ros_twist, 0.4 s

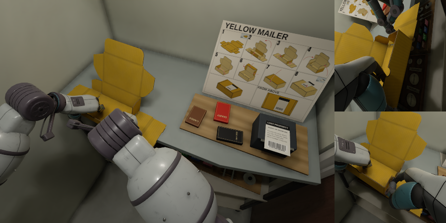R 582 35 921, -14 33 -94, 97 -13 -19, 0, tips 45 96 117, 39 135 150, 8 50 81. L 700 207 887, 31 34 -89, -60 79 9, 41, tips 22 -15 153, 21 -100 155, 8 -54 93. Base. Camera 337 -177 1463, 58 9 -81, 14 -99 -1

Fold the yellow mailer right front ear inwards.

right_twist: {linear: {x: -0.010, y: 0.086, z: 0.011}, angular: {x: 0.06, y: 0.38, z: 0.21}}
right_gripper: {position: 0.000}
right_thumb: {thumb_x: 0.000, thumb_y: 0.000, thumb_z: 0.000}
right_index: {index_x: 0.000, index_y: 0.000, index_z: 0.000}
right_middle: {middle_x: 0.000, middle_y: 0.000, middle_z: 0.000}
left_twist: {linear: {x: 0.000, y: 0.000, z: 0.000}, angular: {x: 0.00, y: 0.00, z: 0.00}}
left_gripper: {position: 0.041}
left_thumb: {thumb_x: 0.000, thumb_y: 0.000, thumb_z: 0.000}
left_index: {index_x: 0.002, index_y: -0.005, index_z: 0.003}
left_middle: {middle_x: 0.000, middle_y: 0.000, middle_z: 0.000}
cmd_vel: {linear: {x: 0.000, y: 0.000}, angular: {z: 0.000}}
